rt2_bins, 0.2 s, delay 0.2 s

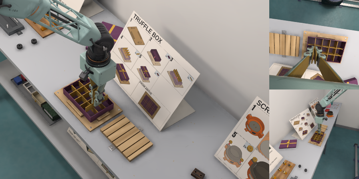R 894 -228 74, -1 0 -100, 1 100 0, 1. Camera 188 -1094 1491, 47 44 -77, 75 -66 8

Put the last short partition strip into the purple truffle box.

0 128 129 124 128 128 128 255
